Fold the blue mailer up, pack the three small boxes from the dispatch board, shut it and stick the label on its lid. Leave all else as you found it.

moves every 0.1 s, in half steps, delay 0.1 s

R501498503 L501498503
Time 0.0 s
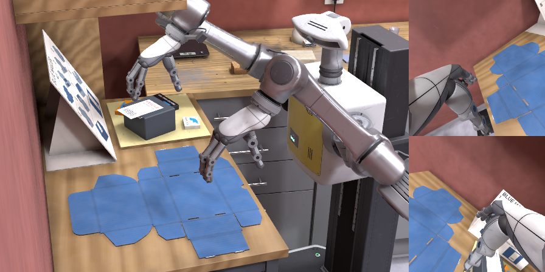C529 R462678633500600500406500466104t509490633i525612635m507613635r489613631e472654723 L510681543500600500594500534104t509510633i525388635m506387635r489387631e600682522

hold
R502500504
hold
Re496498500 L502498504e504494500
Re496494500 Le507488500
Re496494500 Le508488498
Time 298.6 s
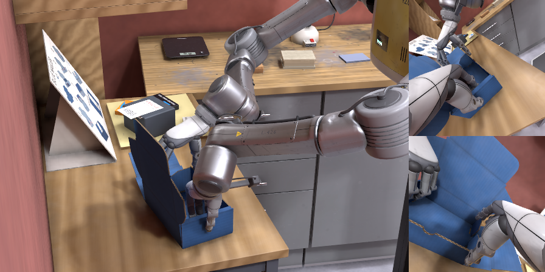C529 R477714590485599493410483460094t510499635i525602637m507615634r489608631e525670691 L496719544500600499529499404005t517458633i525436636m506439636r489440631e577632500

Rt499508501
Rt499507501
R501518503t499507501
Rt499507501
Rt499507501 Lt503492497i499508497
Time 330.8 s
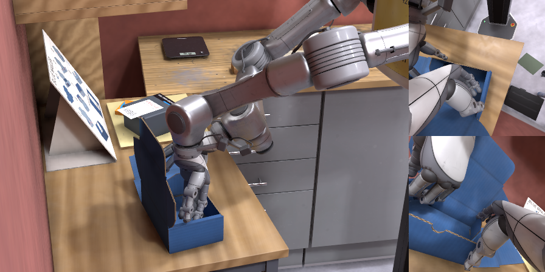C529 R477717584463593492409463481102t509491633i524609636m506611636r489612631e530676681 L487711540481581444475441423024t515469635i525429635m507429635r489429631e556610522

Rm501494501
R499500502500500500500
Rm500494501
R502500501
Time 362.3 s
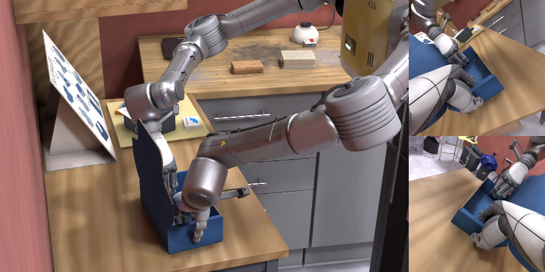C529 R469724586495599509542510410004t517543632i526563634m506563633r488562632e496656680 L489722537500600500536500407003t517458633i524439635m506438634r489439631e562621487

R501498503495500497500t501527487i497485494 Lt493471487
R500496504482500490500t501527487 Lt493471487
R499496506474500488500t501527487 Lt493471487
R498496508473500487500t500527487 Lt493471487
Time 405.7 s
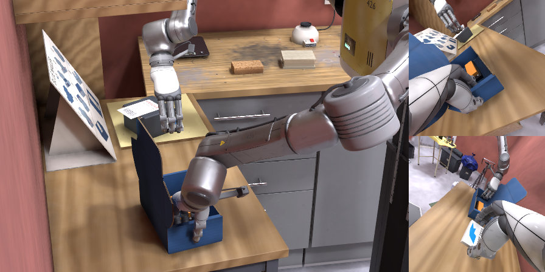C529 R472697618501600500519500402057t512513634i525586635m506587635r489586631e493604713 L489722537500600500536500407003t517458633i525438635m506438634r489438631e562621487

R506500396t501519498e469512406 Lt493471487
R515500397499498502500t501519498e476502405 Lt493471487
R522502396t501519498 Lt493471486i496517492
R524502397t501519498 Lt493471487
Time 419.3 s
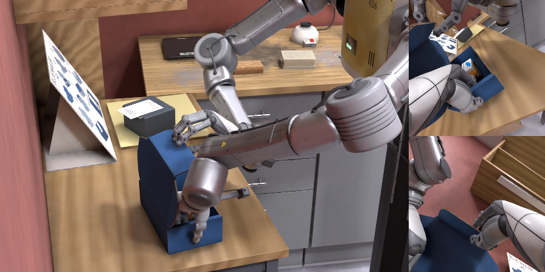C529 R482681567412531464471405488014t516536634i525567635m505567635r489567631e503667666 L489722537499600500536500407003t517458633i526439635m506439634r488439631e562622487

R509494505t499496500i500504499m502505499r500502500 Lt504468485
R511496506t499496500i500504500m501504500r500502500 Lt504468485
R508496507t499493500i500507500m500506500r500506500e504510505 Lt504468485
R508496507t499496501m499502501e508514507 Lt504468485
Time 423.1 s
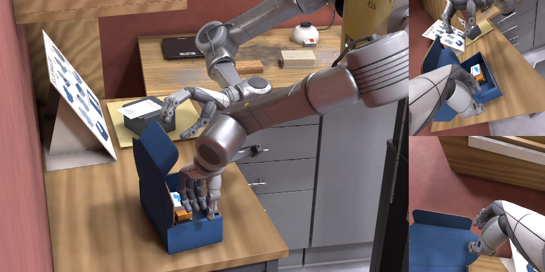C529 R477679588441556442428431506041t514522634i525579635m507579635r489580631e504666700 L497701532509599490558486420031t515473635i525426636m507425635r488425631e569595485

R489500521492498486500t500502500r500499500 L518482480487466491500i500499500r500499500
R488500518492496486500t500507499i500497500m500498500 L513484480490466493500e504474505
R486500517491496484500t500502500i500499500m500499500 L510488481496466495500e510486499
R486502517491496484500t500499500 L506490485500464500500e516500491
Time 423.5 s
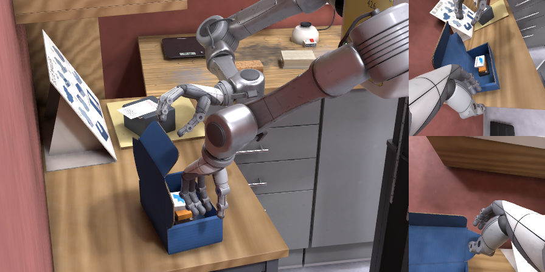C529 R474680591448559438422439508036t515526634i525578635m507578635r489579631e504664707 L499698528517598486573478436032t515473635i525425636m507425635r488424631e571589485

R486502517492496486500r500499500 L507494488505462503500
R487502516492496486500 L505494487508462502500
R486502513492498486500 L505494487508464502500
R483504514492498486500 L504494488507464504500
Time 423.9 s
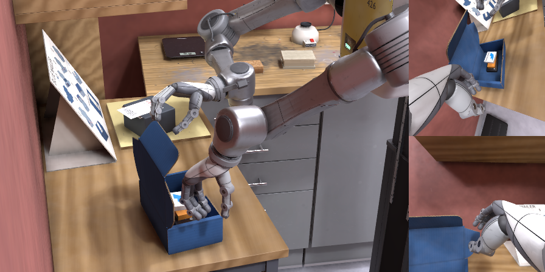C529 R471681595457560432414450510038t514524634i525578635m507578635r489578631e505662713 L500696524519598496590481461032t515473635i525425636m507425635r488424631e578592481

R482504513492496485500t500502500i500499500 L504494488507464504500
R482504513492496485500t500506499i500497500m500499500 L503492486507462504500
R482504513490496485500t500501500i500499500e500484521 L503492486505462503500
R483506511490496485500t500498500 L502494488506464501500
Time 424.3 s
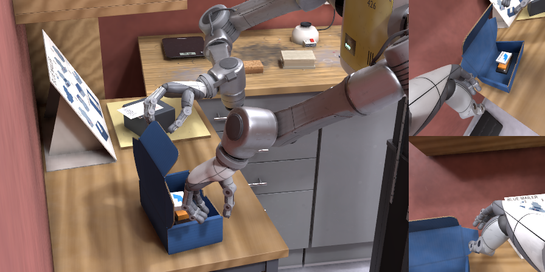C529 R467682596465560428409459510034t515527634i525576635m507578635r489578631e506659718 L500695522517598505597484484032t515473635i525425636m507425635r488424631e585597478

R480506512492496485500 L502494488508464502500
R480506512492498485500t500499500 L501494489507464504500
R480504512492498486500t500501500i500499500r500499500 L501492489505464503500
R481506510492496486500t500506499i500497499m500499499 L501492489505462503500e506510497
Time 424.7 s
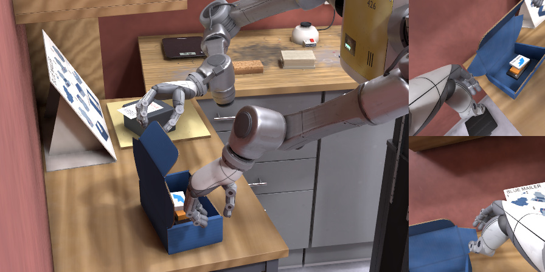C529 R463684598474559423405471510036t514524634i525577635m507577635r489578631e507657722 L500694519513598514598486510032t515473635i525425636m507425635r488424631e589600476

R479506509492496485500t500501500i500499500m500499500 L500494491507462504500e506508497
R479506509492496485500t500499500i500501500 L499494493507464504500
R481506510492496486500t500499501m500501501e509508509 L499494493509466505500
R481506510492498486500t500499500m500500501e512514507 L498494492513470509500
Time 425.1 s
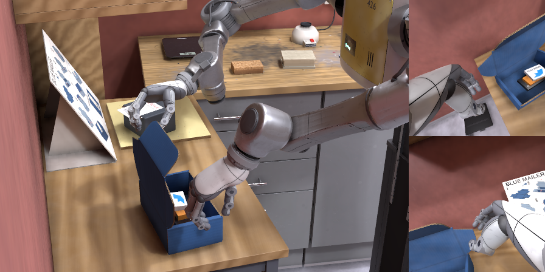C529 R458685600484556419402484508034t515526634i525576635m507577635r489577631e508657724 L499693517504597524591487539032t515473635i525425636m507425635r488424631e592602475

R481506510492498486500t500499500e511512506 L498492492517476514500t500501500m500499501
R481506510492496486500m500499500e507508504 L495492493521482520500m500499501
R482504508492496486500t500501500m500499499r500499500e504504505 L492494493523484524500m500499500
R482506508492498486500t500505499i500498500m500498499 L492494493525484525500
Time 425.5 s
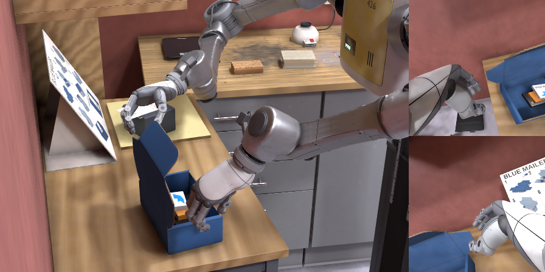C529 R454687601492552415400495506034t514525634i525576635m506576635r489577631e510658726 L497691515486592537585492552033t515474635i525425636m507424636r488424631e599607473

R487504507494500490500t500501500i500500501m500499500 L490494497524484527500
Rt500501500i500499500 L487494500524484527500
R501496503500500500500t500498501m500501500 L487494500524484527500
L487496502524486527500
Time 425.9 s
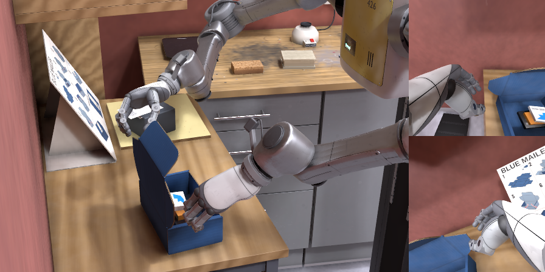C529 R452687602495550414400500506032t515527634i525575635m506575635r489576631e510658726 L493689515465579550580497561033t514474635i525425636m507424635r488424631e606617471

L487496502525486525500
L485498503527484526500
L485498503526484528500e536620517
L485498503524484527500e541640529
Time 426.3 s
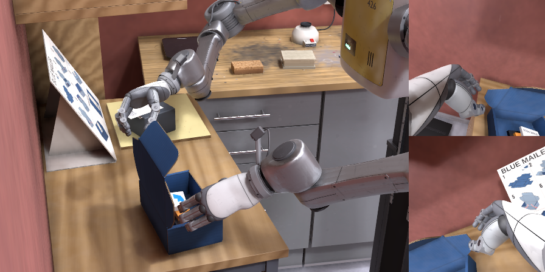C529 R452687602495550414400500506033t515526634i525575635m507576635r489576631e510658726 L489688516446561558573499569033t514474635i525425636m507424635r488424631e613636473

L491498500518486521500e531616531
L497498501509492512500
hold
hold
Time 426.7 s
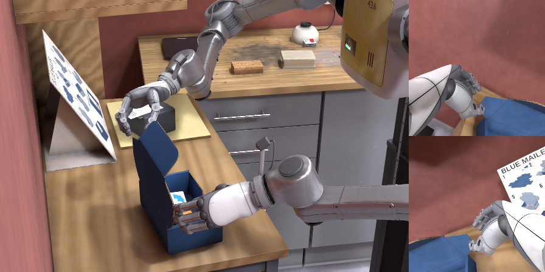C529 R452687602495550414400500506033t515526634i525575635m507576635r489576631e510658726 L487687515437551559568500573033t514474635i525425636m507424635r488424631e618650476

hold
hold
R504498502
R505498503 L503496504
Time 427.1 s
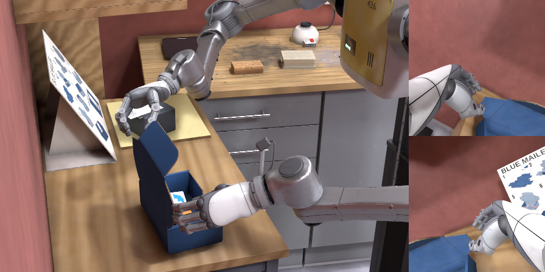C529 R452687602495550414400500506033t515526634i525575635m507576635r489576631e510658726 L487688515437550559568500573033t514474635i525425636m507424635r488424631e618651476

hold
hold
hold
R500508484m500499500r500499500 L488508514t500499500i500501500m500501500r500501500e483526511
R497518464t500502500 L473520524t501497500i500503500m500502500e469546520
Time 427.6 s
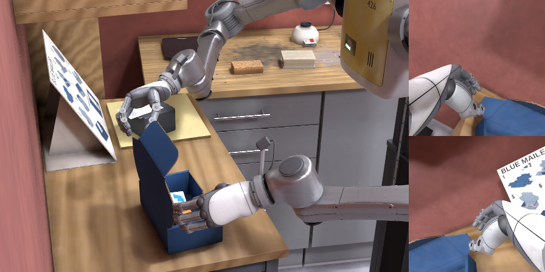C529 R452688601495550414400500506033t515526634i525575635m507576635r489576631e509659725 L486688517437550559568500573033t515474635i525425636m507424635r488424631e617653477

R496522457i500501500m500501500r500497500 L468524526t500496499m500501499r500503500e464544521
R497522460t501508499i500497500m500499500r500496500 L471520525t501490498i500505499m500503499r500504500
R500518466t500501500i500500501r500499500 L478516524t500498500i500502500m500503500r500502500
R503512474t500502500i500497500m500495500r500498500 L483512523t500497499i500503499m500501500r500502500
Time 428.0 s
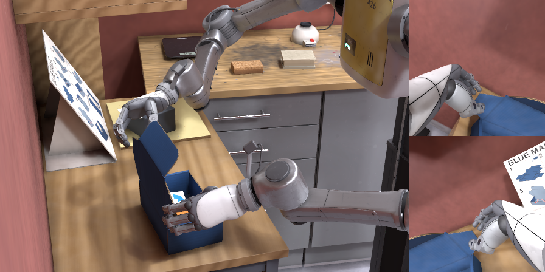C529 R451693591495550414400500506027t515531634i525574635m506575635r489572631e508664716 L479693522437550559568500573022t516467633i525430635m507428635r488428631e611660481

R502506488i500499500m500500501 L491506513t501489497i499508498m500503499
Rt501512497i499493498m500498499 Lt500502500i500499500m500502500
Rt500501500i500499500m500499500 Lt500498500i500501500m500501500
Rt499500500i500499500r500498500 Lt500492498i500504499m500503500r500505500
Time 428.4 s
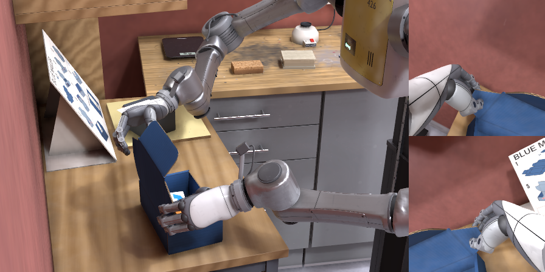C529 R451694589495550414400500506018t516537633i524570634m506572635r489571631e508665714 L478694523437550559568500573018t516465633i525432635m507430635r488429631e609662482

Rt500506498i500497499m500497499r500496500 Lt501481494i499511497m500505499
Rt500500501i500499500m500498500r500498500 Lt499506502i500497501m500500501r500500501
Rt500500501i501498501m500496500r500496500 Li501497502m500501501r500499500
Rt500499502r500496500 Li501494502m500503501
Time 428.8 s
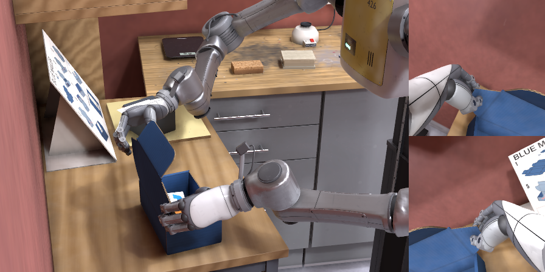C529 R451694590495550414400500506017t516536634i525569635m506569635r489568631e508665714 L478694523437550559568500573014t516463633i525434635m507432635r488431632e609662482

Rt500503500i500496500m500496500r500496500 Lm500505500
Rt501504500i500495500m500496500r500495500 Lm500505500
Rt501505500i500495500m500496500r500496500 Lm500505500
Ri500495500m500496500r500495500 Lm500505500
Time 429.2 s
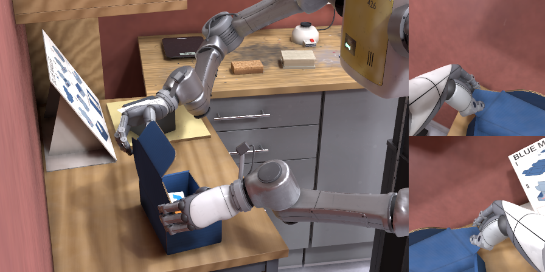C529 R451694590495550414400500506009t517539634i525564636m506565635r489563631e508665714 L478694523437550559568500573016t516467634i525432635m507437635r488431631e609662482

Rt500499500i500494500m500496500r500501500 Lm500505500
Ri500495500m500496500 Lt501492498i499504499m500502499r500501500
Ri500494499m500495500 Lt502481494i498510497m500503497r500502499
Ri500496500m500495500 L503498504t503473490i498514495m499506496r500504499
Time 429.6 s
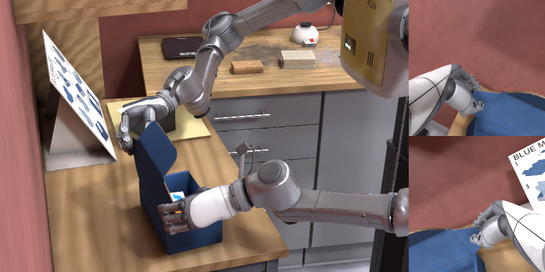C529 R451694590495550414400500506004t516538635i525558636m506560635r489563631e508665714 L478694523437550559568500573009t516463633i525434635m507441635r488432631e609662482

Rt501508498i499497499m500499499r500499500 Lt502478491i499512496m499508496
Rt502518494i498493497m500497498r500497499 Lt501483493m499511495
Rt503527489i497488494m499494496r500496499 Lt500483493m500512494r500502500
Rt503526489i497486493m499492496r500496499 Lt501482493i499508497m500512495
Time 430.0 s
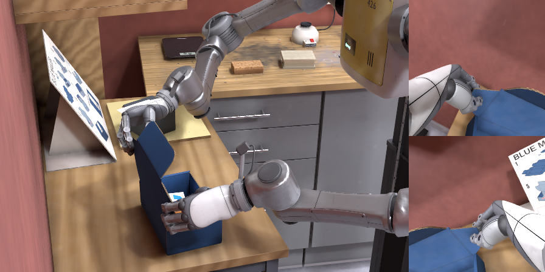C529 R451694589495550414400500506000t517542634i525555635m506559635r489561631e508665714 L478694523437550559568500573000t518456632i524442633m507440635r488435631e609662482

Rt502525489i497485493m499491495 Lt501481493m499512495r500502500
Rt502525489i496485493r500497499 Lt501481492i499509497m498512495
Rt502525489 Lt501480492i498509496m499513494r500502499
Rt502525489 Lt501480491r501502499
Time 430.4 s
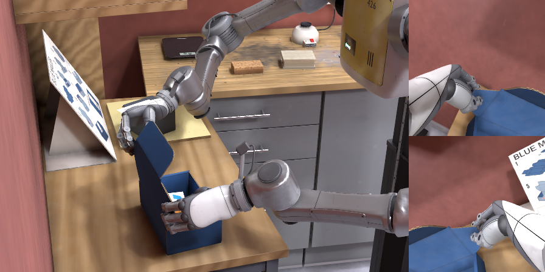C529 R451694589495550414400500506000t517542634i524555635m506558635r489560631e508665714 L478694523437550559568500573000t518456632i524443633m506441636r488436631e609662482

Rt502525489m500492496 Lt501480491i498510496m499513494
R504498502t502525489i499484492 L504498502500498500500t501479491r500501500
R513498505500506500500t501525489 L511498508500492500500t501479491
R524498506500514500500t501525489 L521498516500486500500t501479491
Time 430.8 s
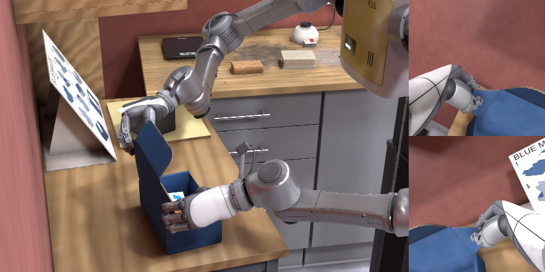C529 R452694589495550414400500506000t517542634i519555635m506558634r489559630e509666714 L478694523436550558567500574000t518456633i523443633m505442636r489437630e610663483

R532498504500522500500t501525489i503483492 L525500521500480500500t500480492i499509496r500502500
R534498500500526500500t500525489e529556472 L523500524500474500500t500479491
R532500495498530499500t500525489m500493497e531562460 L521500529500470500500t500480491e489544528
R533500490498532499500t500525489i503482492e525554450 L517500532500468500500t500480491r500502499e482548533
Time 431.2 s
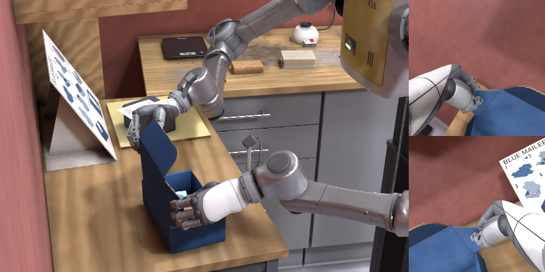C529 R458694591478551417403500526000t517542634i518555634m506557634r489559630e514676711 L483694527426551544552501586000t518456633i524443633m505442636r489438630e611671487

R533500486500530500500t499525489e520544447 L514502533503472499500t500480492e477550538
R532502483500524500500t499524489e515538447 L510502535503476499500t499480492e475548539
R530502482498520499500t498524490i500483492m500495498r500499500e514534449 L508504536500478500500t499480491i499510495e472546539
R528504481498520499500t498524490e515530447 L506506535500480500500t499480491m501510495
